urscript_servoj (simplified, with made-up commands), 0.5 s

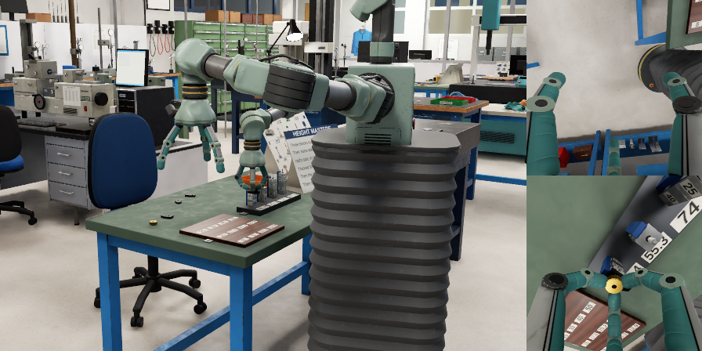R joints 78 52 -99 104 -128 88 43, 464 -286 65, 0 0 -100, -97 25 0, 18, tips 0 -19 132, 16 9 132, -12 7 130. L joints 113 71 -101 106 -122 122 -97, 424 419 304, 0 0 -100, 0 -100 0, 142, tips 0 82 147, 71 -41 147, -71 -41 147. Torso joints 430. Base. Camera -40 1744 582, 22 -95 -22, -97 -22 1
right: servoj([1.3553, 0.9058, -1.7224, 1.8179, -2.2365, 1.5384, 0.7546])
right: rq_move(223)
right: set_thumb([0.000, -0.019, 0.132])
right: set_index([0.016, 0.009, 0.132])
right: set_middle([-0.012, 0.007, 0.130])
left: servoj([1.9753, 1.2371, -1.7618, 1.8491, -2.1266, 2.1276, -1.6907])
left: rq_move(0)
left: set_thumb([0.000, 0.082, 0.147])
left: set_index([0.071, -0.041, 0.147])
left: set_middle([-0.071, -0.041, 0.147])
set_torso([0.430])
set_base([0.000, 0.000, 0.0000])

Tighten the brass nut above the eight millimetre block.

right: servoj([1.1962, 0.9024, -1.4844, 1.7915, -2.3590, 1.6956, 1.9119])
right: rq_move(250)
right: set_thumb([0.000, -0.005, 0.123])
right: set_index([-0.004, -0.004, 0.115])
right: set_middle([0.002, -0.002, 0.118])
left: servoj([1.9743, 1.2361, -1.7620, 1.8472, -2.1264, 2.1267, -1.6912])
set_base([0.000, 0.000, 0.0002])
